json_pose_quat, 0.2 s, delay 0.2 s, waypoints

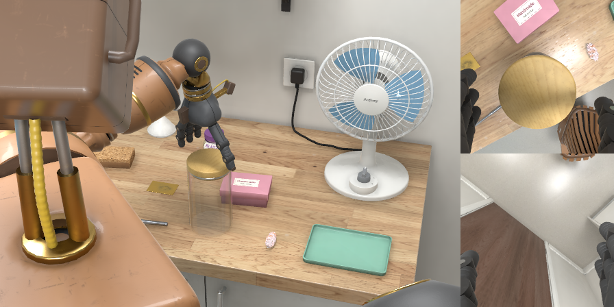R 435 -370 389, 0 0 -100, 0 100 0, 126, tips 0 -75 145, 23 74 147, 0 74 147, -23 74 147. L 538 609 206, 15 3 -99, 18 -98 0, 126, tips 0 74 145, 23 -72 147, 0 -72 147, -23 -72 147. Camera -95 -657 1100, 40 74 -54, 88 -48 -1
{"right": {"position": [0.435, -0.370, 0.389], "rotation": [0.000, 0.000, -1.000, 0.000], "gripper": 0.126, "thumb": [0.000, -0.075, 0.145], "index": [0.023, 0.074, 0.147], "middle": [0.000, 0.074, 0.147], "ring": [-0.023, 0.074, 0.147]}, "left": {"position": [0.538, 0.609, 0.206], "rotation": [0.006, -0.993, -0.090, -0.078], "gripper": 0.126, "thumb": [0.000, 0.074, 0.145], "index": [0.023, -0.072, 0.147], "middle": [0.000, -0.072, 0.147], "ring": [-0.023, -0.072, 0.147]}}

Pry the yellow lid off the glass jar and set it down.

{"right": {"position": [0.435, -0.370, 0.390]}, "left": {"position": [0.536, 0.608, 0.182], "gripper": 0.116, "thumb": [0.000, 0.068, 0.145], "index": [0.023, -0.067, 0.147], "middle": [0.000, -0.067, 0.147], "ring": [-0.023, -0.067, 0.147]}}
